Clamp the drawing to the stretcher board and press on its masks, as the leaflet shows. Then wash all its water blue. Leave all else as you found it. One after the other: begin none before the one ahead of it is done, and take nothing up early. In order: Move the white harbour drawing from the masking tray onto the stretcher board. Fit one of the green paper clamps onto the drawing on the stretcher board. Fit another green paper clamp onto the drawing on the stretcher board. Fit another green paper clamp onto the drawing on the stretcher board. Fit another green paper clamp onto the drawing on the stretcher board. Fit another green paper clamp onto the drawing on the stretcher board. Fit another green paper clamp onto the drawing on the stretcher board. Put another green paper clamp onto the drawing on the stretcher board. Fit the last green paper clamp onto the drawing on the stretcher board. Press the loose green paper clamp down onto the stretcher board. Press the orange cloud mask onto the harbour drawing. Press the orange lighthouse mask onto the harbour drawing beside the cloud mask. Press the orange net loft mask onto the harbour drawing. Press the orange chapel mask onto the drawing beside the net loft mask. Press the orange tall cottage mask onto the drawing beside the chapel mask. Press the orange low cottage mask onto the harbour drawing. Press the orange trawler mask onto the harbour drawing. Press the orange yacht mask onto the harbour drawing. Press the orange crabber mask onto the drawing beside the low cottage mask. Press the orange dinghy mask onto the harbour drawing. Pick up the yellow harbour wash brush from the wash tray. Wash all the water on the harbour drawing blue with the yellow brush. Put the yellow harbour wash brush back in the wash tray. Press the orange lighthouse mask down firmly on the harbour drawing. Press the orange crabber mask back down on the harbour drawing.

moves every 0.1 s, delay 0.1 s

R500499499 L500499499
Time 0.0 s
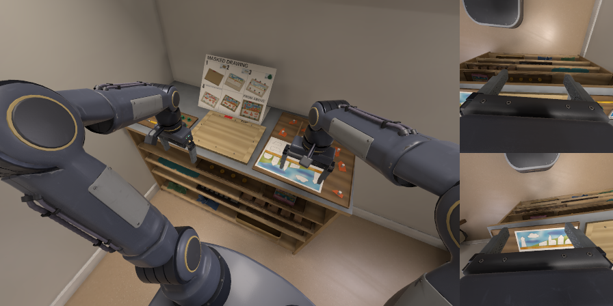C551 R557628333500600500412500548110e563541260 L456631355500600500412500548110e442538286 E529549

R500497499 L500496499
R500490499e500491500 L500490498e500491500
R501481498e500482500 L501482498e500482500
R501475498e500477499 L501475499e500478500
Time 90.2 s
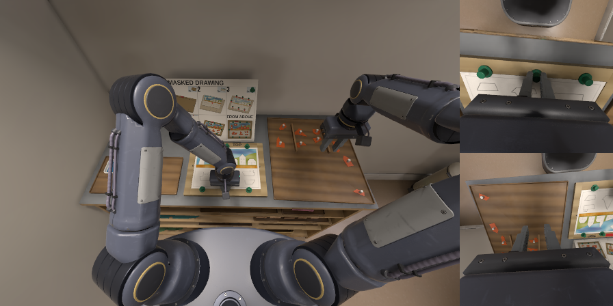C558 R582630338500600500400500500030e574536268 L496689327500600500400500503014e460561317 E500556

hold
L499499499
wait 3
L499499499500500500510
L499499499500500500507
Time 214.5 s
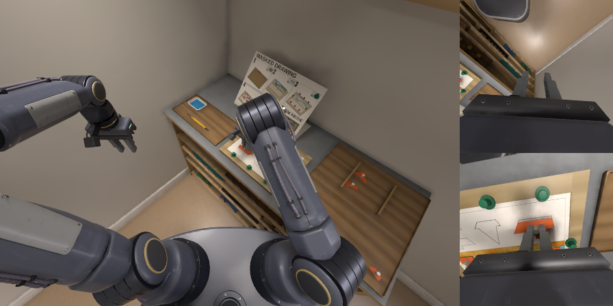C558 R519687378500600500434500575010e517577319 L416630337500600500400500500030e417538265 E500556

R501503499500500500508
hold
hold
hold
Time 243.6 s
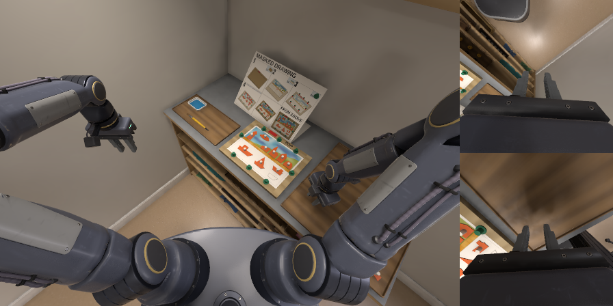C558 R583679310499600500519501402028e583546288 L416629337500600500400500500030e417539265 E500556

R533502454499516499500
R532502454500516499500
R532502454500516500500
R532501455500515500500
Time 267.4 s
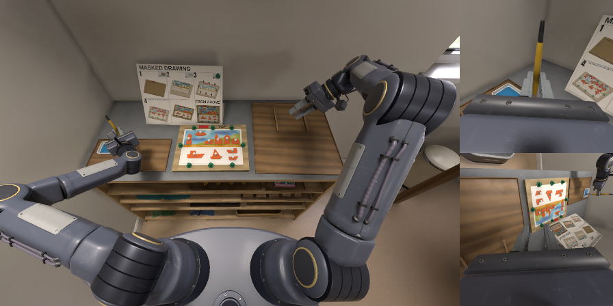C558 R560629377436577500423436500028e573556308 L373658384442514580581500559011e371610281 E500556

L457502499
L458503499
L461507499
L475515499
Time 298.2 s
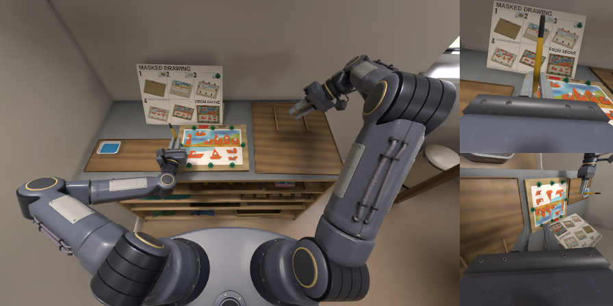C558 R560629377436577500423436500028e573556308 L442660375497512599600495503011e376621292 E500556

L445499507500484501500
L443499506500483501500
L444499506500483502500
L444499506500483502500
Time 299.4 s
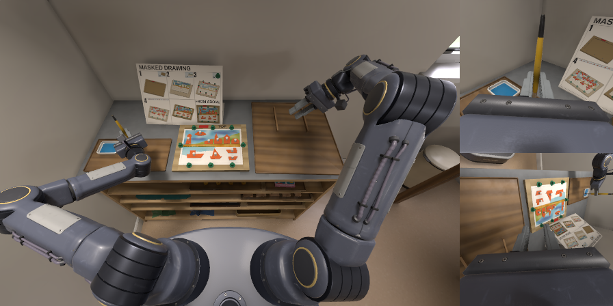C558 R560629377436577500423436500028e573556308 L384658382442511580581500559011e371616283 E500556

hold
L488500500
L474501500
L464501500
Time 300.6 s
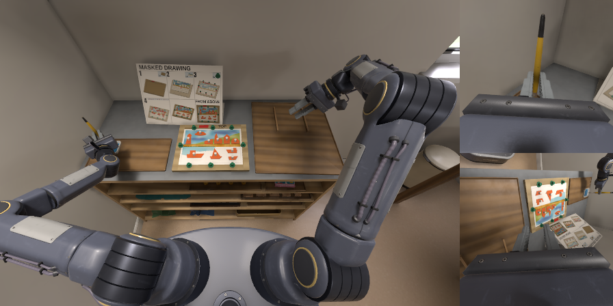C558 R560629377436577500423436500028e574556308 L351663384442511581581500558011e368615273 E500556

L502511498
L508504502
L513501507
L511500506
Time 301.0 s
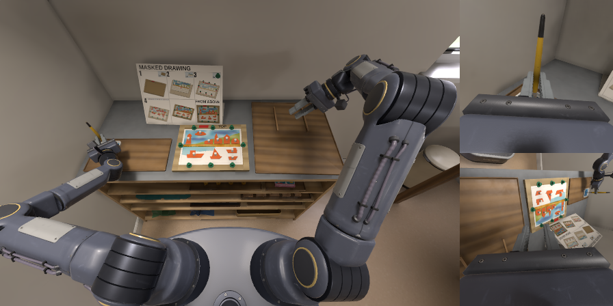C558 R560629377436577500423436500028e573556308 L352669385442510581581500559011e369620275 E500556

L505500502499501499500
L496500495
L488500490
L483500486
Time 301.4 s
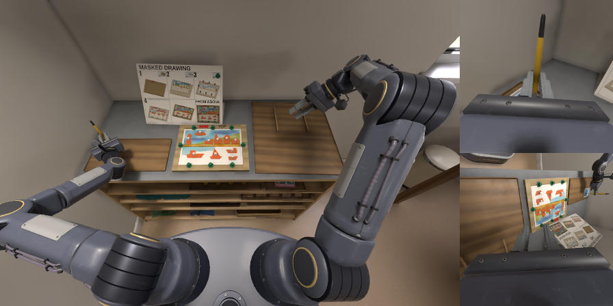C558 R560629377436577500423436500028e573556308 L353669385442511581581500558011e369619275 E500556

L483500487
L490500492
L498500497
L506500503
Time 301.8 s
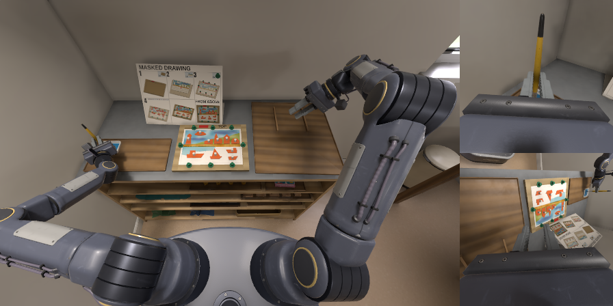C558 R560629377436577500423436500028e573556308 L347669381442511581582500558011e368618270 E500556

L513500508
L518500511
L518500511
L512500507
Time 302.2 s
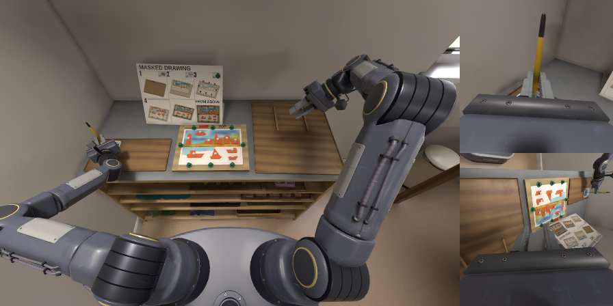C558 R560629377436577500423436500028e573556308 L352669384442512581581501558011e369620275 E500556

L505500502
L495500495
L488500490
L483500486
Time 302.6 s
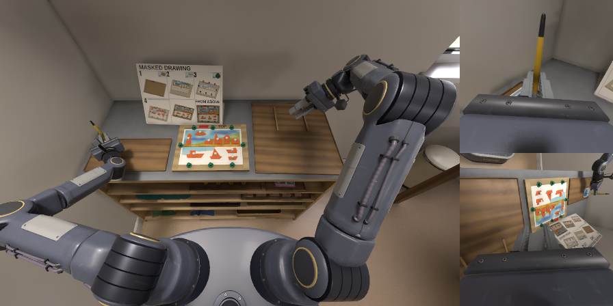C558 R560629377436577500423436500028e573556308 L352669385442511581581500558011e368620273 E500556

L484500487
L489500491
L497500497
L506500504
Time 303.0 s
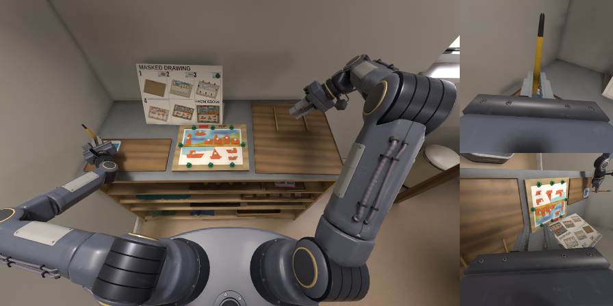C558 R560629377436577500423436500028e573556308 L347669381442511581582500558011e367619270 E500556

L513500509
L518500512
L518500511
L512500506
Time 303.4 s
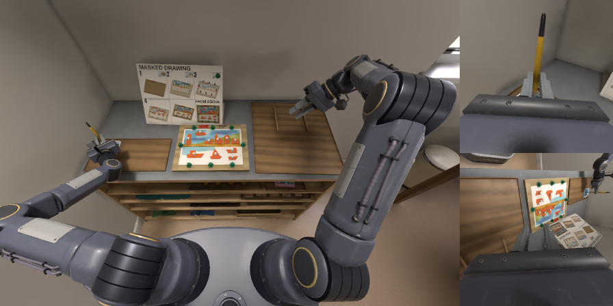C558 R560629377436577500423436500028e573556308 L352669385442511581581501558011e369620275 E500556

L505500501
L495500495
L488500490
L484500487
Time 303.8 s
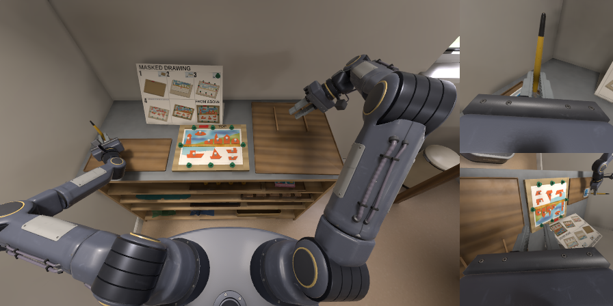C558 R560629377436577500423436500028e573556308 L353670385442511581581500558011e369620274 E500556

L484500487
L489500492
L496500497
L507500504
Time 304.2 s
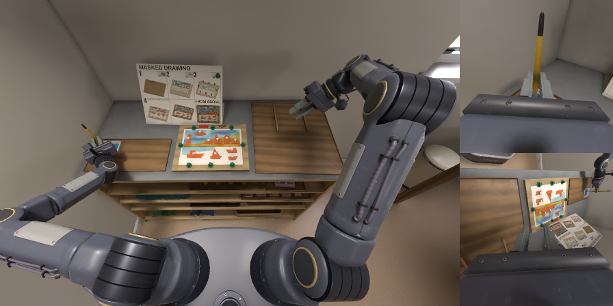C558 R560629377436577500423436500028e573556308 L347670381442512581581500558011e367619270 E500556

L514499508
L518499511
L518499511
L511499507
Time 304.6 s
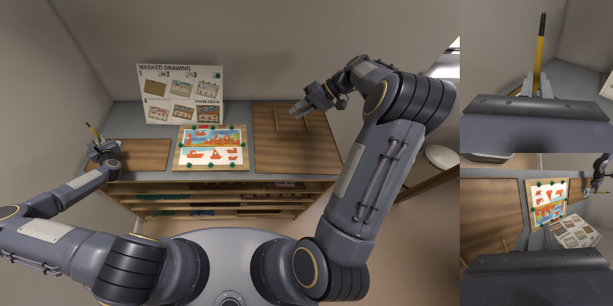C558 R560629377436577500423436500028e573556308 L352670384442512581581500558011e369620274 E500556

L504499501
L494499495
L488499491
L490499492
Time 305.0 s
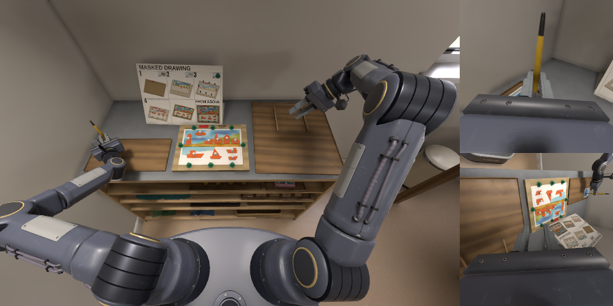C558 R560629377436577500423436500028e573556308 L352670385442511581581500558011e368620273 E500556

L496499496
hold
hold
L500487499
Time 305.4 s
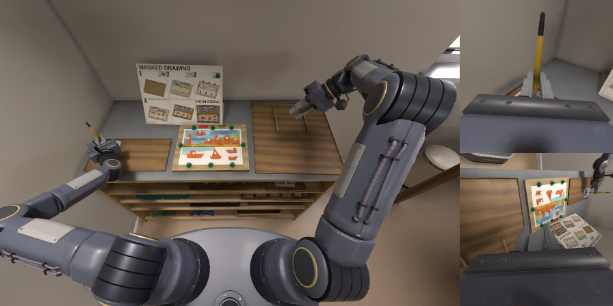C558 R560629377436577500423436500028e573556308 L351670383442512581581500558011e368620272 E500556

L502476499
L512472498500502500500
L524477496501505499500
L538486495501507499500e500488498
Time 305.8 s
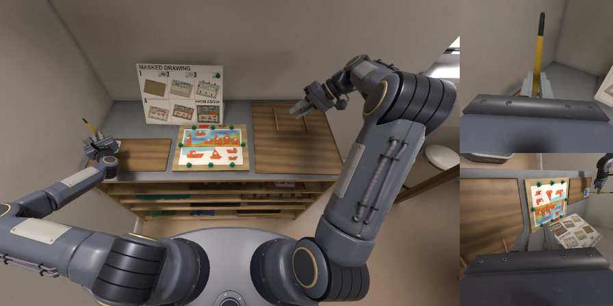C558 R560629377436577500423436500028e574556308 L352663383443512581582500557011e368614271 E500556

L547495494501509500500e500493500
L553499494501510499500e500499501
L553499493500510499500
L553499493500510499500
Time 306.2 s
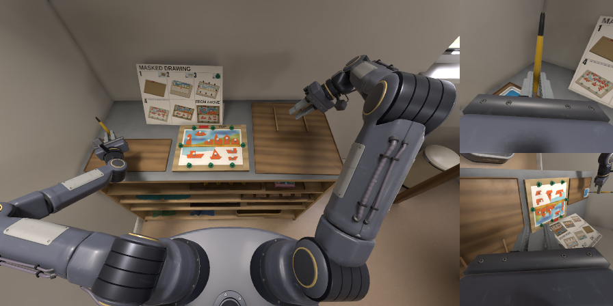C558 R560629377436577500423436500028e573556308 L373660380455512589589498545011e368611270 E500556

L554498493501510499500
L552499494501510499500
L553499494501510499500
L552499494500510499500
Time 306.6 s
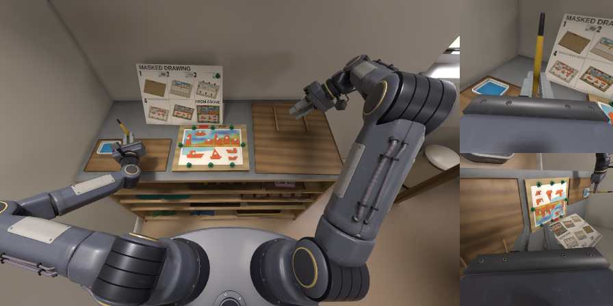C558 R560629377436577500423436500028e573556308 L394659378467512594594497533011e368613272 E500556

L553500493500510499500
L552499493501510499500
L553499493501510499500
L553499493500510499500e508510522
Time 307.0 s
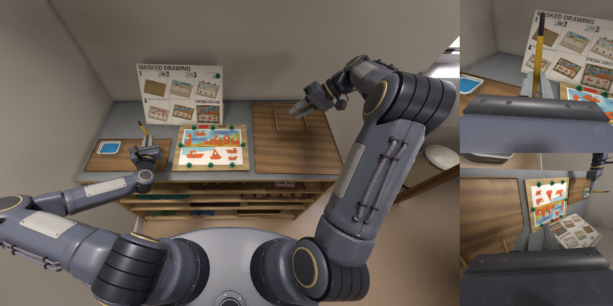C558 R560629377436577500423436500028e573556308 L416659376481512598598495519011e370617278 E500556

L553500494500510499500e510512524
L548502494501509499500e510513523
L540506495501508499500
L525514496500505499500
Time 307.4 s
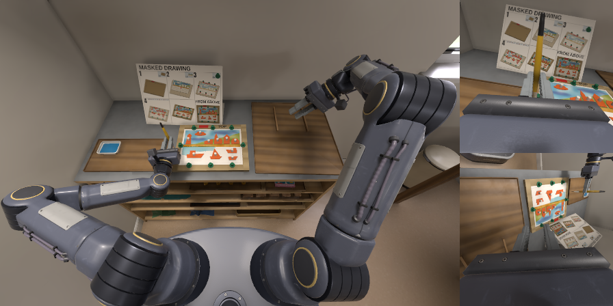C558 R560629377436577500423436500028e573556308 L437660373495511599600494506011e373622287 E500556

L510518498
L501513499500501500500
L499505499
hold
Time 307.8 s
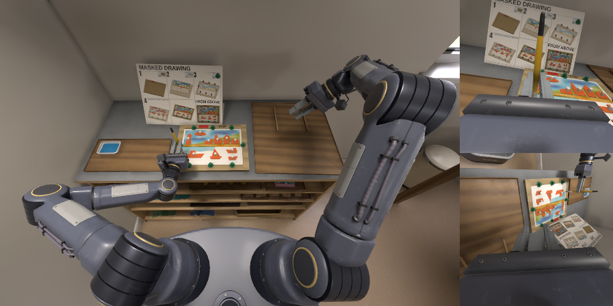C558 R560629377436577500423436500028e573556308 L444666372500511599600493501011e376629290 E500556

hold
L500500499501500500500
L499501499502499500500
L499503498
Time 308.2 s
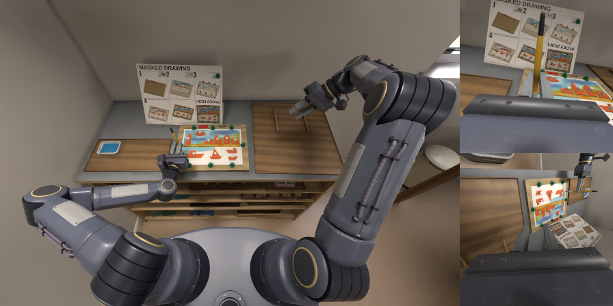C558 R560629377436577500423436500028e573556308 L443666372500510599600493501011e376630290 E500556

L500504497501500500500
L502502498
L505501499500500501500
L509501499499500507500
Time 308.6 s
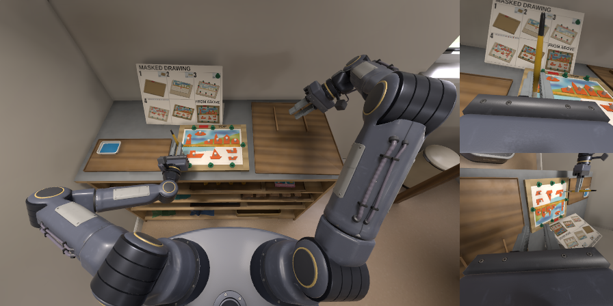C558 R560629377436577500423436500028e573556308 L444667372499509600600493501011e376631290 E500556

L511500499499500511500
L508497500499500508500
L504494500
L503494496500500502500
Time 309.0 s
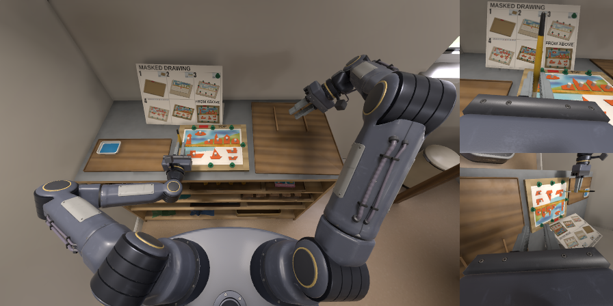C558 R560629377436577500423436500028e573556308 L447667372498510600600505501011e378631294 E500556

L504498491
L503503491501500502500
L501505494
L497504497
